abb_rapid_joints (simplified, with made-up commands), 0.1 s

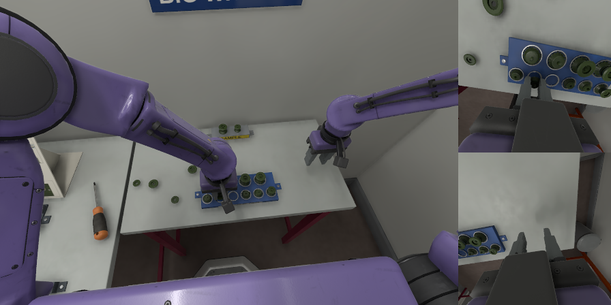R joints 151 29 1 121 -35 -42 36, 423 -311 92, 0 0 -100, 1 -100 0, 38. L joints 137 -12 39 114 -29 -35 80, 357 -3 49, 0 0 -100, 1 -100 0, 18. Torso joints 733. Base. Head -6 57. Camera 120 -7 636, 55 -5 -84, -10 -99 0
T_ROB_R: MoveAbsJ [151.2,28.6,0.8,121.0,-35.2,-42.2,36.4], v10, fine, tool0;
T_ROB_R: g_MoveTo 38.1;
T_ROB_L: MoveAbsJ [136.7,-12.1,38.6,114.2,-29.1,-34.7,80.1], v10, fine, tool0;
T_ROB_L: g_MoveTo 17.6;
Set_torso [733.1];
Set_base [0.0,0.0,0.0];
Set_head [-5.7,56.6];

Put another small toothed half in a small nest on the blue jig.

T_ROB_R: MoveAbsJ [151.1,28.6,0.8,120.9,-35.1,-42.2,36.4], v10, fine, tool0;
T_ROB_L: MoveAbsJ [135.0,-13.7,37.3,113.1,-30.0,-32.9,79.9], v80, fine, tool0;
T_ROB_L: g_MoveTo 0.0;
Set_head [-5.8,56.6];
